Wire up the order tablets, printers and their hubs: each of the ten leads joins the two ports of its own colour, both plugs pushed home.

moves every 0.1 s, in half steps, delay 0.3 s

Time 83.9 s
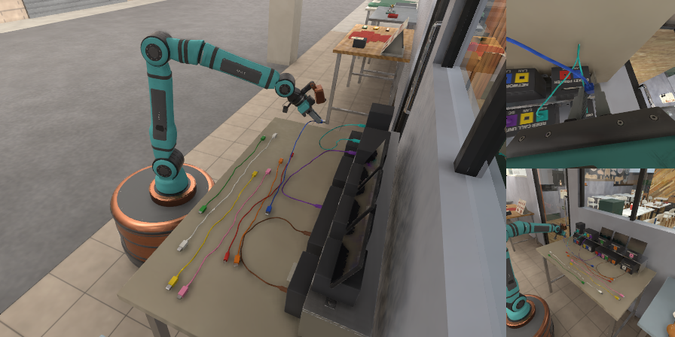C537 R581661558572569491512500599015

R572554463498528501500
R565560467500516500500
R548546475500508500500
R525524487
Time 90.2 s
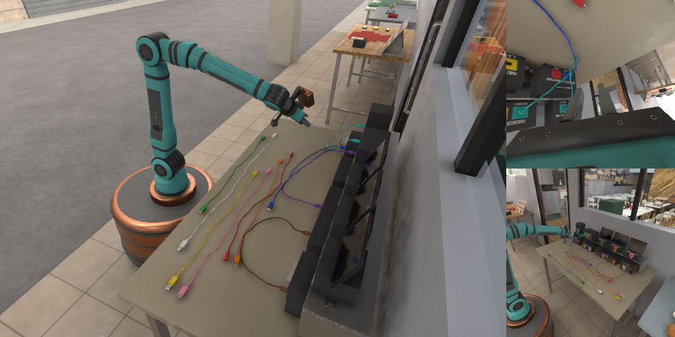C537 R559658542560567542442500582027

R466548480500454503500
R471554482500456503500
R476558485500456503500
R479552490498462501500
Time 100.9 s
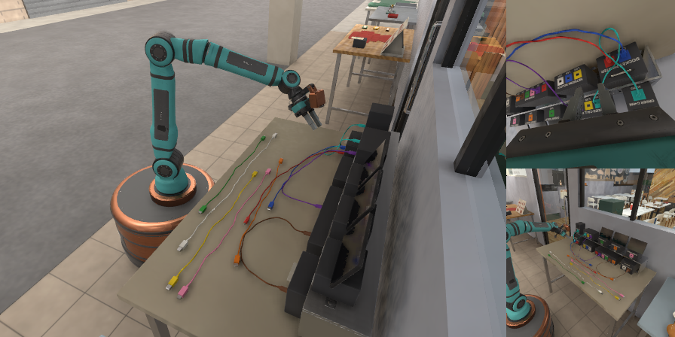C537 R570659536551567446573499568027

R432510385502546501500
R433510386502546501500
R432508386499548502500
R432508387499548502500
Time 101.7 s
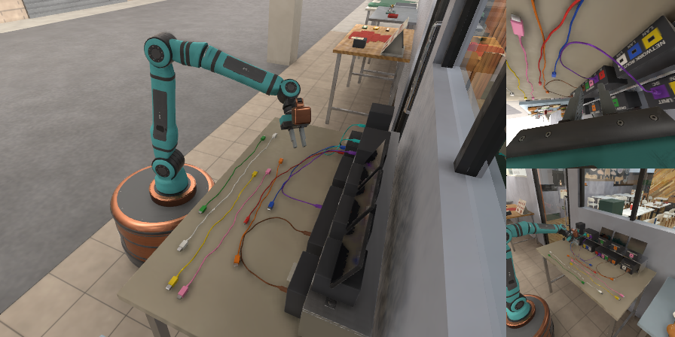C537 R547661497513568428598500517027

R432508389500548502500
R434508392500546502500
R443508406500540500500
R456506425498530500500
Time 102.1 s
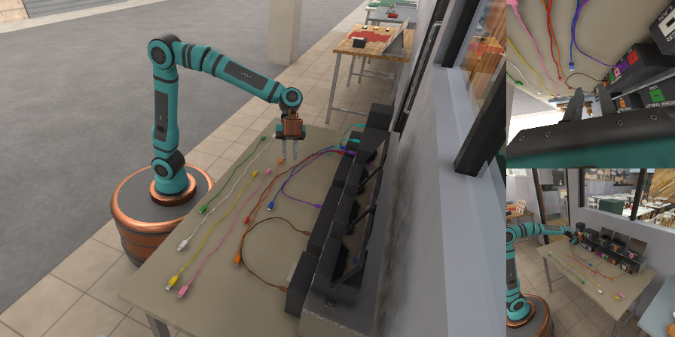C537 R536663479495568427600500492027

R471502451498520500500
R485500477
hold
R498498501
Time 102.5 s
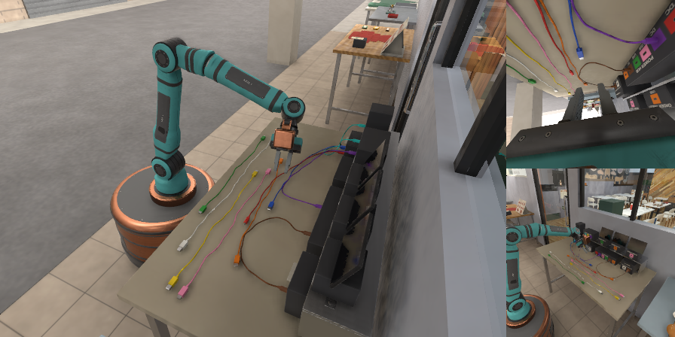C537 R526665462478568431595500469027

hold
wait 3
R494516496500502500500
R487540487500504500500
R479572476500506500500
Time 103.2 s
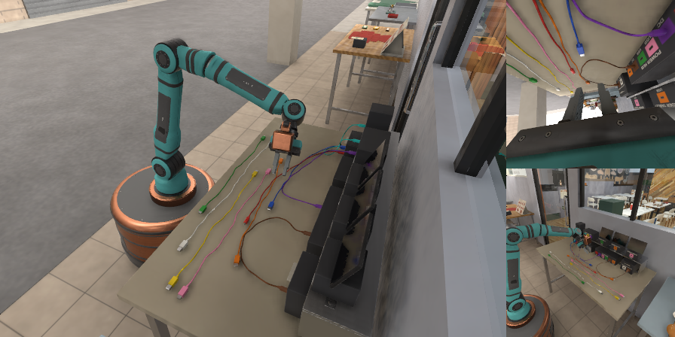C537 R526665461476568431595500467027

R474594469500508500500
R474606469500508500500
R477608474500506500500
R483588485500504500500
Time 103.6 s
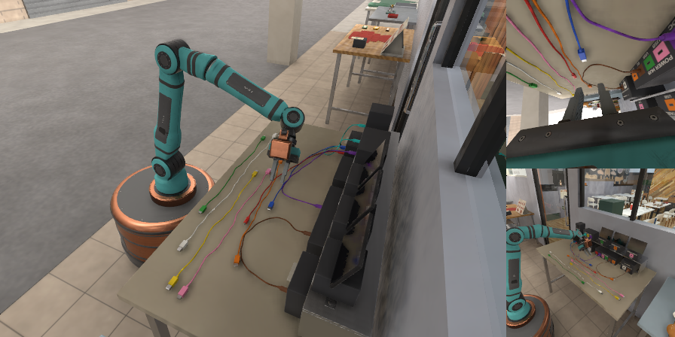C537 R523676458474568432593500464027

R491564495
R496534500
hold
hold
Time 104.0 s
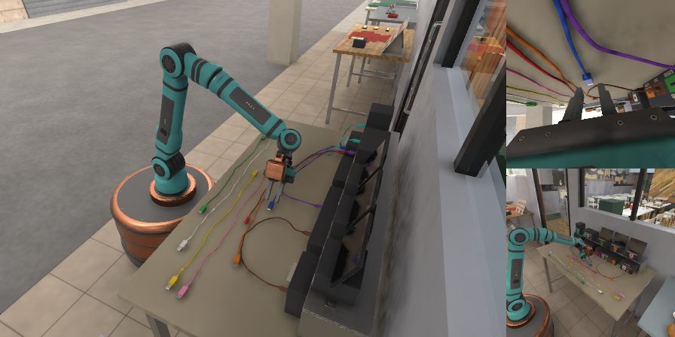C537 R520691454472568432592500462027

hold
R499496503500500500473
hold
hold
hold
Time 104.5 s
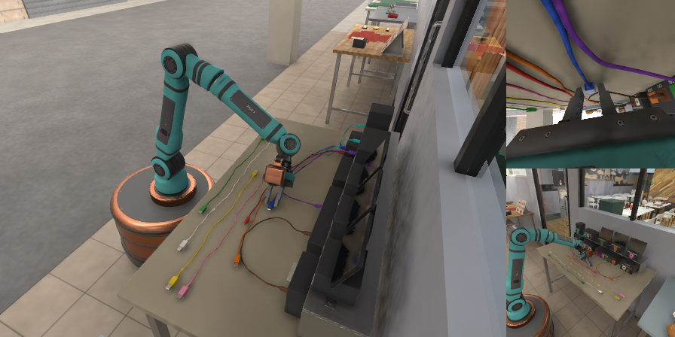C537 R520695454472568433592500461027

R498494501
R499474503500498500500
R501452508500494500500
R512430523500482500500
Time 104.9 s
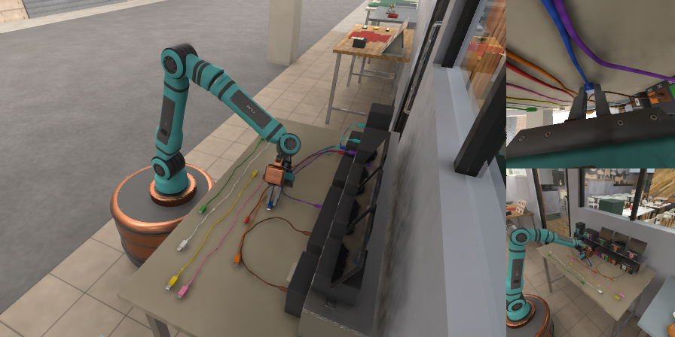C537 R520695454472568433592500461015

R525420540499468498500
R535424553499460498500
R537432560499456498500
R539440563500454500500
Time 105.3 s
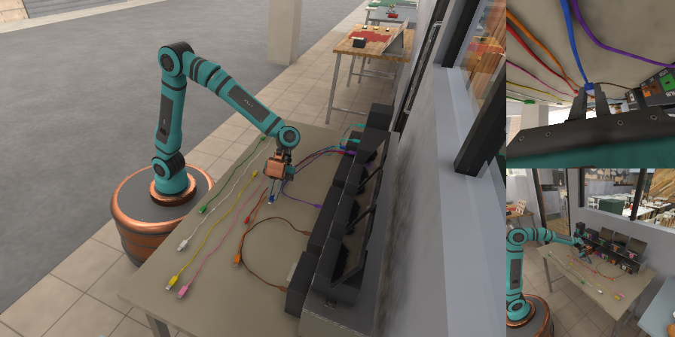C537 R522685457478568430596500470015

R541442564500452500500
R542446566500452500500
R541448565500454498500
R542450567500454498500
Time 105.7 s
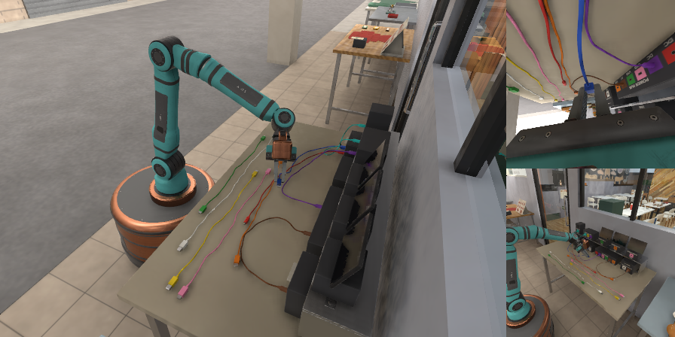C537 R529673468498568427600500498015

R544452568500454498500
R545452570500454500500
R545456571502454501500
R546456569503454499500
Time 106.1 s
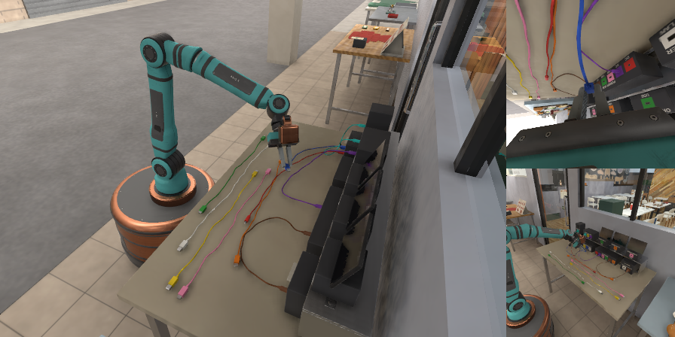C537 R536666478517568429597500523015

R546456570501452498500
R545456569501452498500
R545458568501452498500
R552472558501454498500
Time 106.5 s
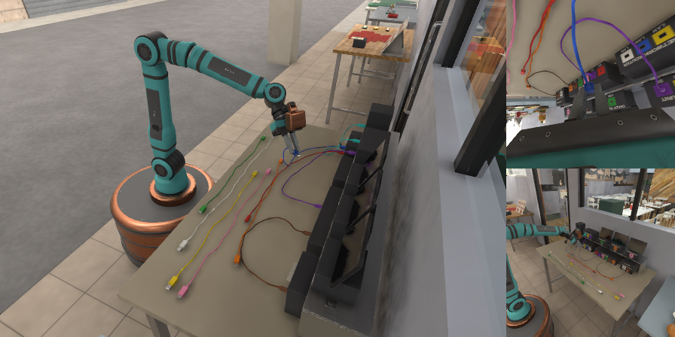C537 R546657492538568438585501553015

R557492544501454498500
R569528515501456499500
R579558489501458499500
R584582471500462500500
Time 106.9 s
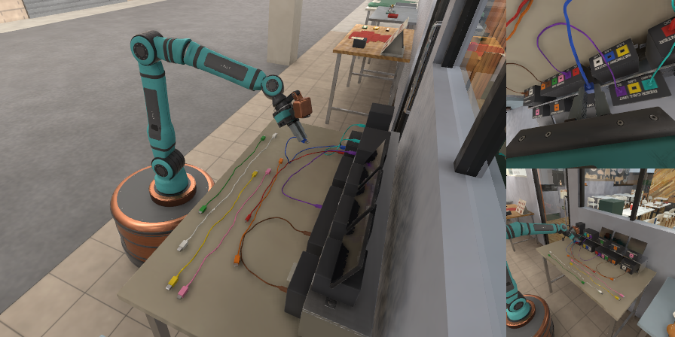C537 R555652503555568451566500575015

R580584465500470500500
R563568470500480500500
R545548478
R523524489
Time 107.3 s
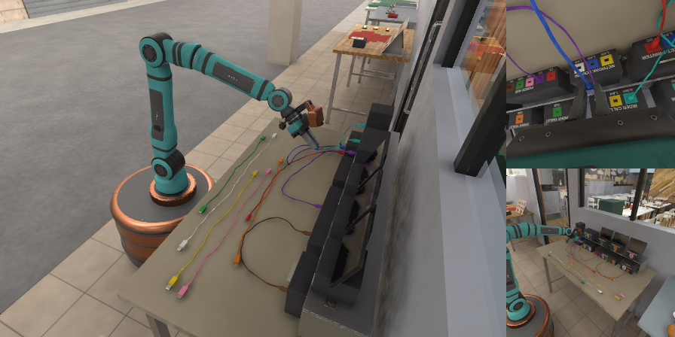C537 R569664499564568466547500588015

hold
hold
hold
hold
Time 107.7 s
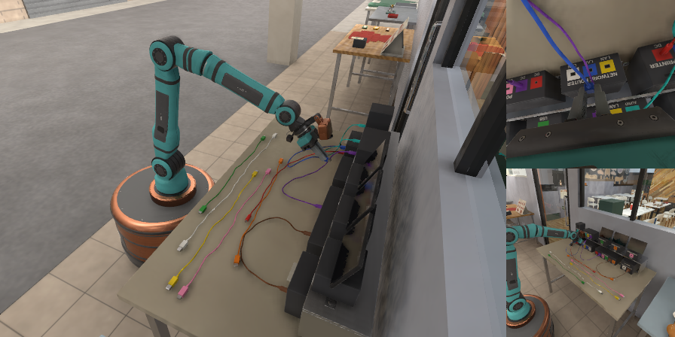C537 R576671496566568469543500590015

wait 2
R488500488499498498500
R477504475
R472508460501498497500
R479512455
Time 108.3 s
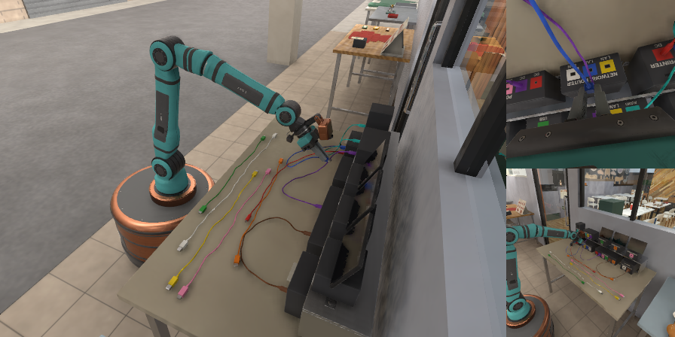C537 R575671496566568469543500590015

R495520460
R513528476
R527538505498500501500
R533546529
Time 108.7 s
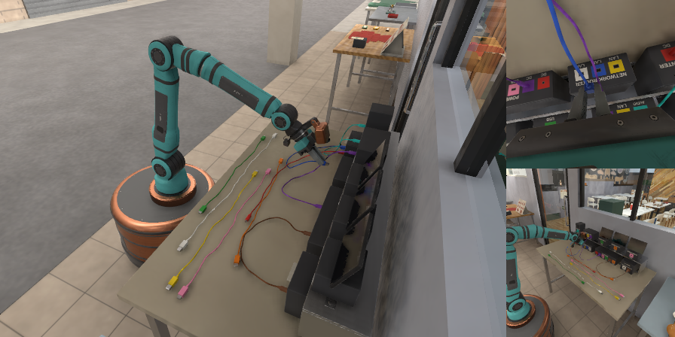C537 R572673489567568470542499591015

R531546543
R525544541
R517534527
R508522512
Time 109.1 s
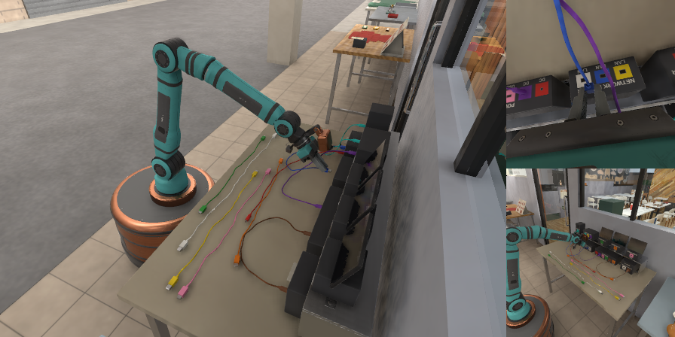C537 R576679489567568469542500591015

R502510504
hold
hold
hold
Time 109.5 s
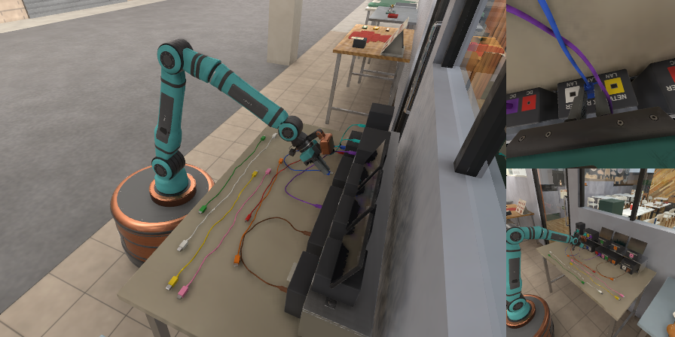C537 R580687494567568469542500591015

R505498498
R513500494
R518500492
R522498490
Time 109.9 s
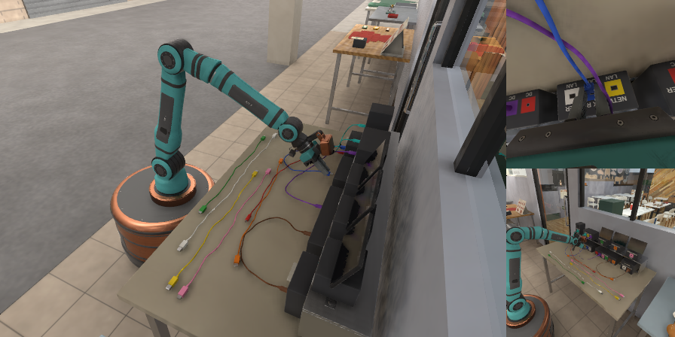C537 R580687494567568469542500591015

R524496489
R524496489
R522496490
R522496490
